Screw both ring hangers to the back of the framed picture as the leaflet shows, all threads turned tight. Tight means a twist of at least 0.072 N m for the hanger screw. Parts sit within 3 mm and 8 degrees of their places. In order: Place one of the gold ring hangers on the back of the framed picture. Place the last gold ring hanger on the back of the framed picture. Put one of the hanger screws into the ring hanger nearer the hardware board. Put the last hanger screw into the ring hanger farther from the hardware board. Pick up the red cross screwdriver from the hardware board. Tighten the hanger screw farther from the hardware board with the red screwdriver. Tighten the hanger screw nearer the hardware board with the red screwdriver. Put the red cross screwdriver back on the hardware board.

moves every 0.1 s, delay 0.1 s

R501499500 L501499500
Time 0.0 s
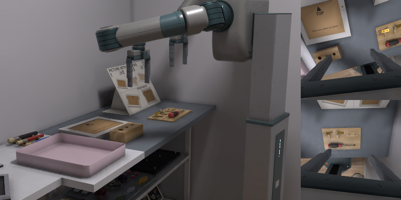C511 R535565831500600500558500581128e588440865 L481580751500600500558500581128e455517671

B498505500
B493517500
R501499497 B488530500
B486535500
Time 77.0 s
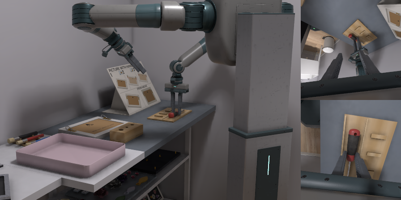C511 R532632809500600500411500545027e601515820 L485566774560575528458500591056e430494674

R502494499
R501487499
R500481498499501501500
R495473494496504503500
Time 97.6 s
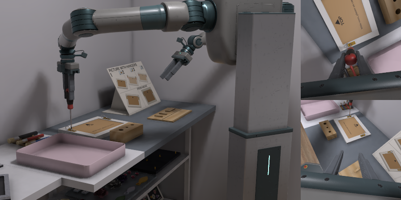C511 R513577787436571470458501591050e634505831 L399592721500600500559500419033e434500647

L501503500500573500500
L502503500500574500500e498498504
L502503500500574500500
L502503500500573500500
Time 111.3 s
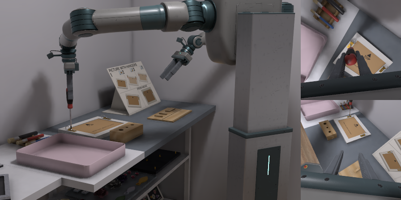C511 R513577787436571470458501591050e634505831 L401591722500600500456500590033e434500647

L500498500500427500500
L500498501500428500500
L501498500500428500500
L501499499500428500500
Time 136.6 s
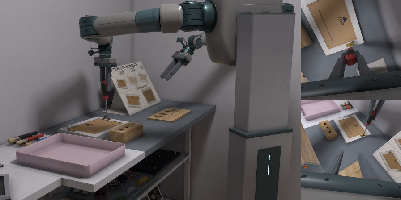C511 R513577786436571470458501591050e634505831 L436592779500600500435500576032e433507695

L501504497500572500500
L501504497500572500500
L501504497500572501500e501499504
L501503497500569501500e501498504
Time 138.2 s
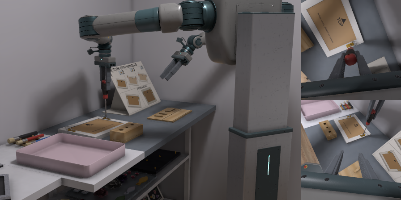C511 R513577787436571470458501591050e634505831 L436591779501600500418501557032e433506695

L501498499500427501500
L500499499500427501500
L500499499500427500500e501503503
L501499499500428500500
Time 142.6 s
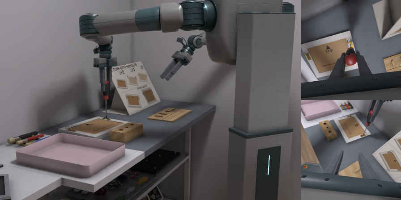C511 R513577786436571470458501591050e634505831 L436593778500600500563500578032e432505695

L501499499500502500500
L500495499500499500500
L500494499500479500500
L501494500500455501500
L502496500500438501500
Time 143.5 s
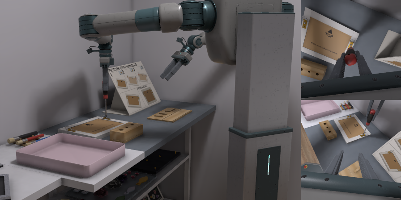C511 R513577786436571470458501591050e634505831 L436591778500600500487500599032e432505695

L501499500501428500500e501503504
L501499499500428500500
L501498499500428500500
L501498500500427500500
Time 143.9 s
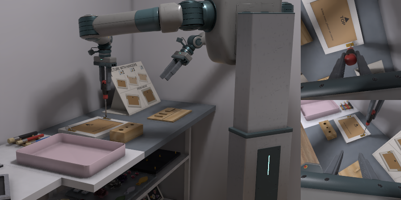C511 R513577787436571470458501591050e634505831 L436592779500600500411500546032e433506695

L500498500500427501500e501503505
L500499499500427501500
L500499498500428500500
L501498498500428500500e501502503
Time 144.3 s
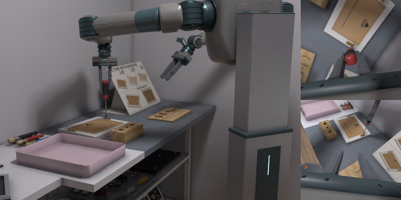C511 R513577787436571470458501591050e634505831 L435592779500600500407500464032e433507694

L501498498500428500500
L501498499500427500500
L502499499500427500500
L502499498500428500500e500501502
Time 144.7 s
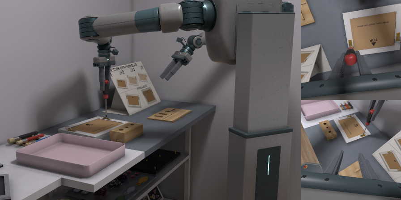C511 R513577787436571470458501591050e634505831 L435591778500600500466500406032e433508694

L502499498500428500500
L502498498500428500500
L502498498500427500500
L502498499499430500500
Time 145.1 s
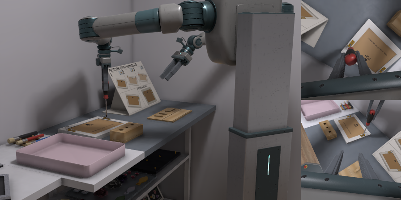C511 R513577787436571470458501591050e634505831 L435592778500600500538500408032e432508693

L502503499499449500500
L502507499500474500500
L501508499500511500500
L501505499500541500500e501500505
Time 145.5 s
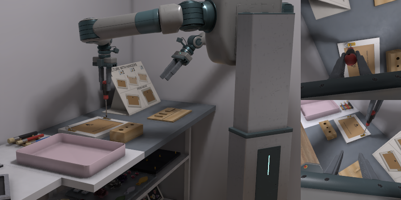C511 R513577787436571470458501591050e634505831 L435592778500600500586500449033e433510694

L501505500500562500500e501498505
L501504500500570500500
L501504500500573500500
L501504500500573500500
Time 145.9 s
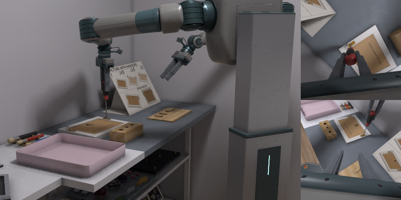C511 R513577786436571470458501591050e634505831 L435593778500600500535500406032e433509694

L501504500500569500500
L501504499500562500500
L501504499500556500500
L502504499500553500500e501499505
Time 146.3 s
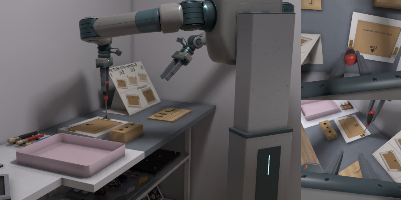C511 R513577786436571470458501591050e634505831 L435593779500600500467500406032e433509695

L502504499500552500500e501499506
L502504499500552500500e501499506
L502504499500552500500e501501506
L502504499500552500500e501501506
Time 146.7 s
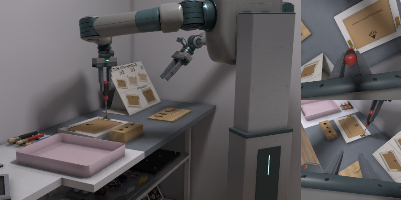C511 R513577786436571470458501591050e634505831 L435593779500600500415500447032e433507695

L502504499500551500500e501501506
L502504499500551500500e501502506
L502504499500551500500e501501505
L502504499500552500500e501502504
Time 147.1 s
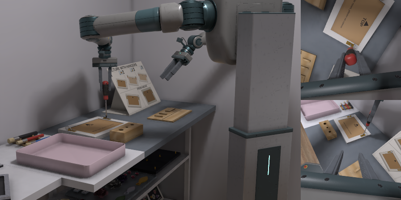C511 R513577786436571470458501591050e634505831 L436593779500600500400500504032e433507695

L502504498500552500500e501501505
L502504498500552501500e501501505
L502504498500552501500e501501504
L502504498500551500500e501501504
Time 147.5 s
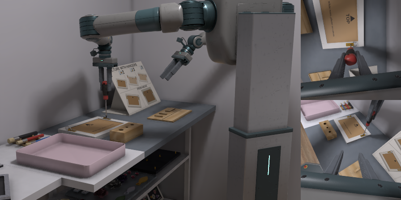C511 R513577786436571470458501591050e634505831 L436593779500600500419500559032e433506696

L502504498500545500500e501502504
L501499500500496500500e501502504
L501499500500481500500e501503504
hold
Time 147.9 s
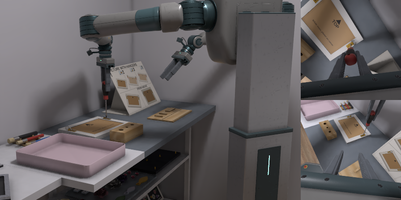C511 R513577787436571470458501591050e634505831 L436593779500600500439500580032e433506696

hold
hold
L501499499500505501500
L501498499500509500500
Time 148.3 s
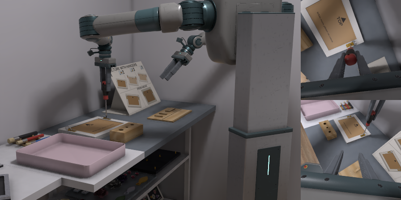C511 R513577787436571470458501591050e634505831 L436593779501600500431501573032e433506696

L501496499500509500500
L501492499
L501490500
L502490500
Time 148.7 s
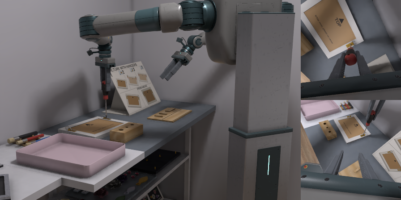C511 R513577787436571470458501591050e634505831 L436592779501600500438501578032e433506695

L503488499
L504485499501500500500
L511479500502501497500
L520475500504502494500
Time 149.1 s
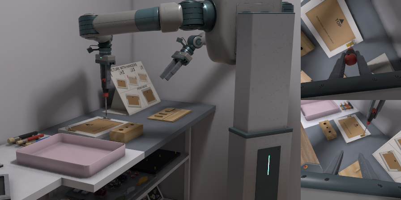C511 R513577787436571470458501591050e634505831 L436588779501600500438500579032e432504694

L535473500507504490500
L548475500510505487500
L560481500511506484500e497499481
L569488500512507481500
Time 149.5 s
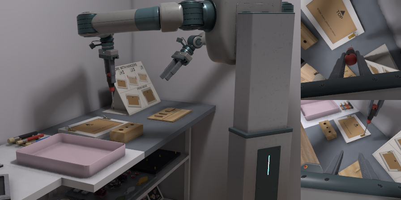C511 R513577787436571470458501591050e634505831 L448580779512599509442500581032e431503688

L574493500512507480500
L577496501512507479500
L576499500512507479500
L573503499511507479500
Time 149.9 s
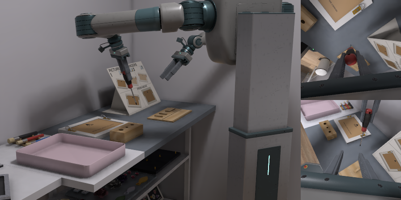C511 R513577787436571470458501591050e634505831 L472578780535592520449500586032e431506683

L565508498510507481500
L555512499509506483500
L540513499507504487500e503516501
L527511499505503491500
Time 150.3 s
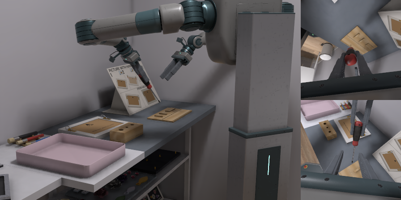C511 R513577787436571470458501591050e634505831 L493581780555579527456500590032e432513681

L515507499
L507503499501501498500
hold
hold
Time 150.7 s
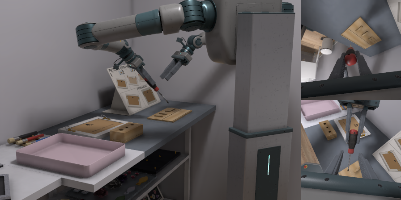C511 R513577787436571470458501591050e634505831 L498583780560575528457500590032e432515681

hold
R499502498
R495506496
R489513493
R484518491
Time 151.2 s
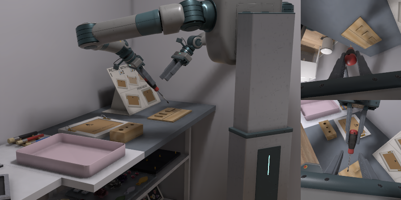C511 R512579786436571470458501591050e632506830 L498583780560575528457500590032e432515682

R481521490
R481521490
R484519491
R487515492
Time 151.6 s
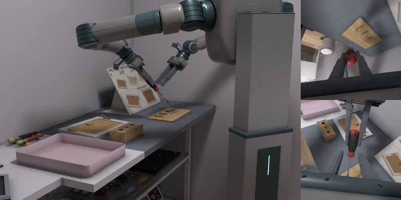C511 R505586783436571470458501591050e624513828 L498583780560575528457500590032e432515682

R492510495
R495506496
hold
hold
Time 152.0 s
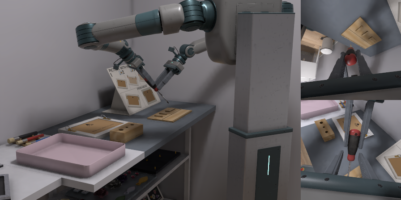C511 R502590781436571470458501591050e621515827 L498583780560575528457500590032e432515682

hold
hold
R501499499500500500460
R501499499500500500460
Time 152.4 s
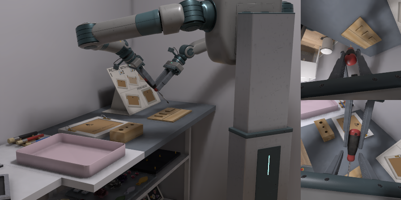C511 R501590781436571470458501591044e621515827 L498583780560575528457500590032e432515682

R502499498500500500470
R502499498
hold
hold
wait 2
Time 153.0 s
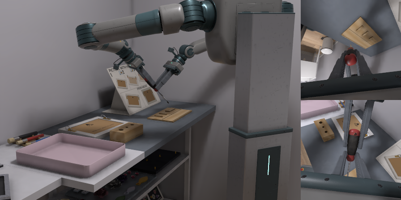C511 R501590781436571470459501591027e621515827 L498583780560575528458500591032e432515682

L501499500501499500524
hold
hold
L502499499500500500500
hold
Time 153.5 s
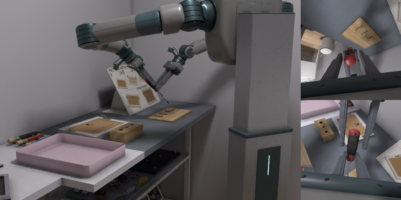C511 R501590781436571470458501591027e621515827 L498583780560575529457500590056e432515681

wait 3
R502499499 L500497499
R503500500 L498494498
R506503501 L493488496
R509507503501499499500 L488481493
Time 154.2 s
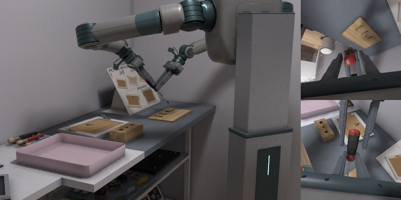C511 R502590781436571470458501591027e622516827 L497582780560575528457500590056e432514680

R515514507503496496500 L482474490
R522520514506491491500 L477468487
R530528522510484484500 L474466487
R538533530515478478500 L475467488
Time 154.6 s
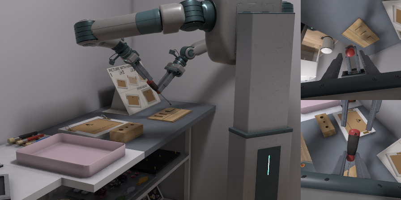C511 R507596785443576470453500588027e621513827 L490574776560575529457500590056e431509674

R544537535519473474500e470479495 L480474490
R547539539523470473500e461481491 L486481493
R546538541525470475500e459484489 L493488495
R541537539525472478500e460489487
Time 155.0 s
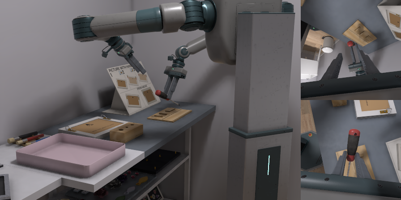C511 R519607795471592474431499572027e614508826 L484566774560575529457500590056e431506670

R534533533522477483500 L500496498
R524528524518483488500
R515520516512489493500
R508513507 L502499500
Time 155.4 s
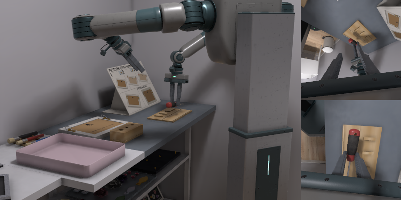C511 R531620807498600496412500548027e602506822 L483565773560575529457500590056e431506670

R504507503
hold
R501500500
hold
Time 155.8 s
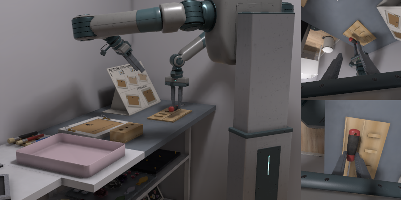C511 R532623809500600500411500545027e601507821 L483565773560575528457500590056e431506670

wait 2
R501501499
R502504499
R502509499
R502513499
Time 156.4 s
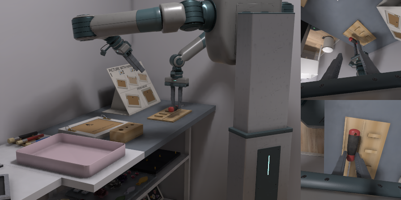C511 R532624809500600500411500545027e601508821 L483565773560575528457500590056e431506670

R501515499
R501514499
R501511500
R501509500
